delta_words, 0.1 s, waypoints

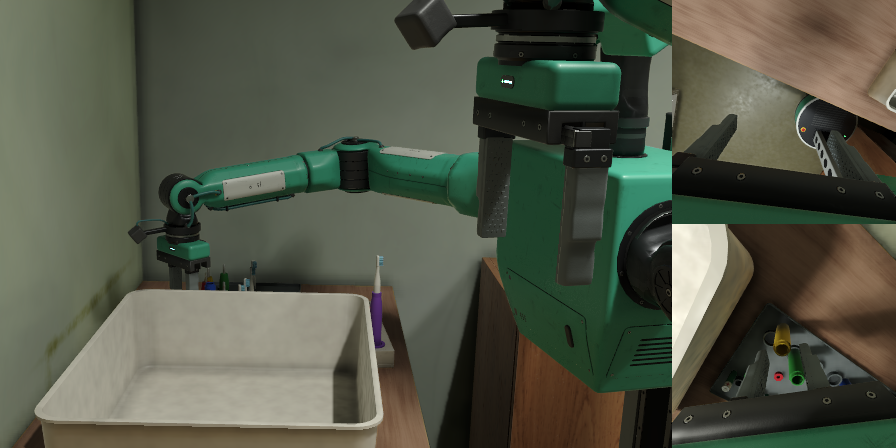R -281 501 1467, 1 100 0, -72 1 70, 38. L 135 132 526, 0 100 0, -23 0 97, 110. Base. Camera 606, 1 23 97, 100 -2 0

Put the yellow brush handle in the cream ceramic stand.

R right 2 down 31 near 2 tipaway 0 L right 0 tipaway 0 B500500500
